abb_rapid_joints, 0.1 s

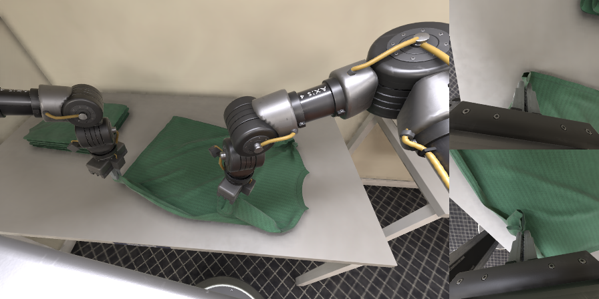R joints 101 -8 -110 109 -63 1 -44, 387 47 116, 3 7 -100, 93 -35 0, 3. L joints 98 60 -121 117 -76 -11 50, 402 452 72, -3 16 -99, 100 -9 -4, 3. Torso joints 746. Base. Head 12 50. Camera 125 16 637, 63 13 -77, 21 -98 0
T_ROB_R: MoveAbsJ [101.2,-7.6,-110.0,108.9,-63.3,0.7,-43.8], vmax, fine, tool0;
T_ROB_R: g_MoveTo 3.4;
T_ROB_L: MoveAbsJ [98.4,60.3,-120.6,117.0,-76.0,-10.6,50.3], vmax, fine, tool0;
T_ROB_L: g_MoveTo 2.7;
Set_torso [745.9];
Set_base [0.0,0.0,0.0];
Set_head [12.0,50.0];

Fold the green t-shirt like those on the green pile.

T_ROB_R: MoveAbsJ [103.6,-6.0,-107.8,108.1,-65.0,3.8,-39.1], vmax, fine, tool0;
T_ROB_R: g_MoveTo 0.5;
T_ROB_L: MoveAbsJ [98.6,57.1,-119.5,110.7,-76.8,-5.9,47.0], vmax, fine, tool0;
T_ROB_L: g_MoveTo 0.4;
